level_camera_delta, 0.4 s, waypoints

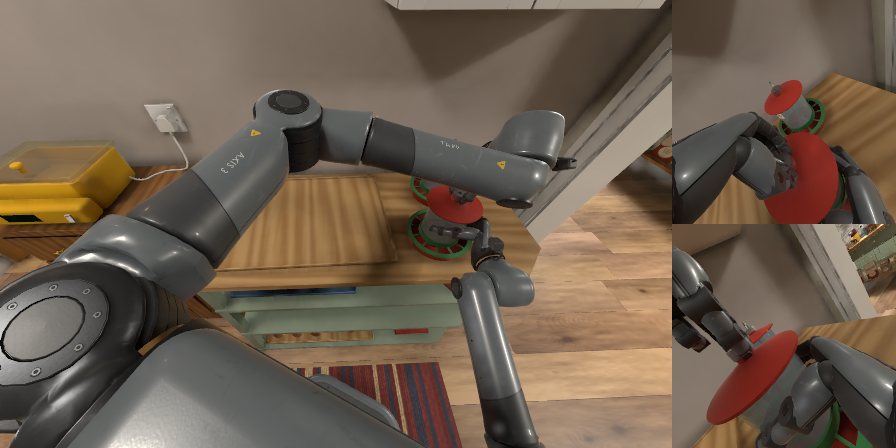R 306 460 415, -58 26 77, 80 0 60, 96, tips 17 -15 121, 29 107 123, 6 101 124, -17 100 122. L 303 372 415, 0 100 -1, 0 -1 -100, 22, tips 17 -28 123, 25 -66 124, 6 -67 124, -13 -40 63. Base. Head 25 49. Camera 1312, 0 76 65, 100 0 0

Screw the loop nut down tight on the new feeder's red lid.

R500503500500500500492t497514502i500481505m501495501r500496501 L499500499499596499485t501485496i499508498m500506498r500500496 B500500501 E498500
